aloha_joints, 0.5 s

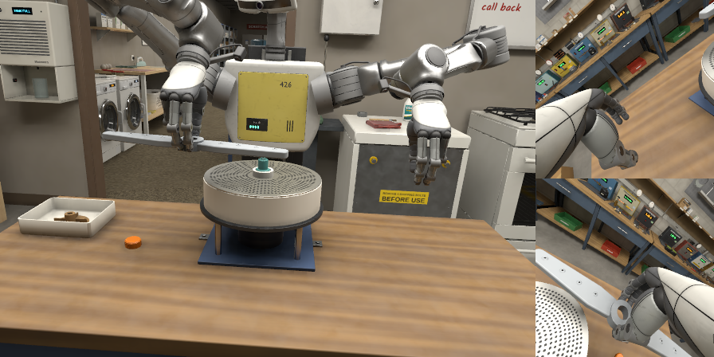R joints 122 58 -108 97 -91 63 -106, 645 -132 1072, 0 0 -100, 99 -15 0, 38, tips 13 18 134, 26 73 136, 7 72 136, -11 47 60. L joints 100 92 -99 134 65 -58 72, 581 325 1016, 0 0 -100, -100 0 0, 58, tips 13 -14 134, 25 -88 136, 7 -88 136, -11 -43 71. Torso joints 631. Base. Camera 1382 57 1245, -95 -5 -31, -6 100 4
[1.753, 1.611, -1.730, 2.332, 1.142, -1.008, 1.260, 0.56, 0.013, -0.014, 0.134, 0.025, -0.088, 0.136, 0.007, -0.088, 0.136, -0.011, -0.043, 0.071, 2.134, 1.009, -1.877, 1.694, -1.596, 1.097, -1.858, 0.37, 0.013, 0.018, 0.134, 0.026, 0.073, 0.136, 0.007, 0.072, 0.136, -0.011, 0.047, 0.060, 0.631, 0.000, 0.000, 0.000]

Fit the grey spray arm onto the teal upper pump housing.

[1.752, 1.610, -1.730, 2.332, 1.140, -1.008, 1.261, 0.55, 0.012, -0.014, 0.134, 0.025, -0.087, 0.136, 0.007, -0.088, 0.136, -0.011, -0.044, 0.071, 2.211, 0.858, -1.813, 1.814, -1.582, 1.125, -1.681, 0.23, 0.016, 0.056, 0.123, 0.023, 0.053, 0.129, 0.006, 0.053, 0.128, -0.011, 0.046, 0.061, 0.631, 0.000, 0.000, 0.000]
